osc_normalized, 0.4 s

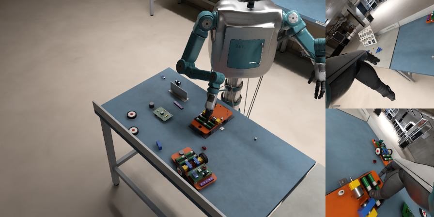R 429 -227 97, 0 0 -100, 90 -43 0, 34, tips 15 13 124, 15 81 125, 6 44 74. L 467 278 327, 0 0 -100, -100 0 0, 96, tips 15 12 123, 21 -106 124, 4 -106 125. Base. Camera 1711 -495 1389, -72 0 -69, 0 100 0

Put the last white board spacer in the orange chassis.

[-0.002, 0.003, -0.002, 0.000, 0.000, 0.000, 0.29, 0.000, 0.000, 0.000, 0.000, 0.000, 0.000, 0.000, 0.000, 0.000, 0.000, 0.000, 0.000, 0.000, 0.000, 0.000, -1.00, 0.000, 0.000, 0.000, 0.000, 0.000, 0.000, 0.000, 0.000, 0.000, -0.017, -0.099, 0.065]
